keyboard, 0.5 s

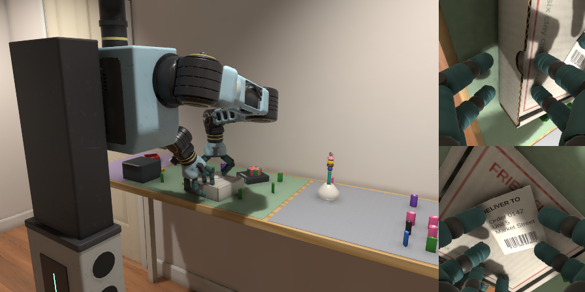R -17 390 1193, 1 100 2, 100 -1 2, 41, tips 19 -28 113, 19 29 113, -19 29 113, -19 -29 113. L -59 401 1099, 32 85 41, 52 -52 67, 38, tips 19 29 131, 19 -25 131, -19 -25 131, -19 28 130. Base. Camera 1245, 0 22 97, 100 1 0

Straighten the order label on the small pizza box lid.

R> d4 f1 w6 q11 j3 x1 L> x19 thumb 0 -5 -1 index 0 8 -1 middle 0 7 -1 ring 0 -7 -1
